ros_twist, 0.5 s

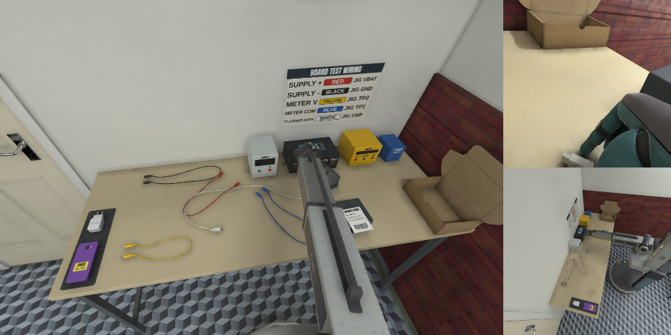R 747 -200 14, 31 -31 -90, -71 -71 0, 4, tips 16 31 121, 15 65 123, 6 36 87, -9 31 78, -18 32 70. Base. Head 0 46. Camera 34 171 849, 69 0 -72, 0 -100 0

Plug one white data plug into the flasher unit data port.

twist: {linear: {x: -0.003, y: 0.001, z: 0.003}, angular: {x: -0.30, y: -0.30, z: -0.03}}
gripper: {position: 0.000}
thumb: {thumb_x: 0.004, thumb_y: 0.030, thumb_z: -0.012}
index: {index_x: 0.005, index_y: -0.033, index_z: -0.010}
middle: {middle_x: 0.000, middle_y: -0.006, middle_z: -0.012}
ring: {ring_x: 0.000, ring_y: -0.003, ring_z: -0.011}
little: {little_x: 0.003, little_y: -0.004, little_z: -0.015}
cmd_vel: {linear: {x: 0.000, y: 0.000}, angular: {z: 0.000}}
head: {pan: 0.00, tilt: 0.00}
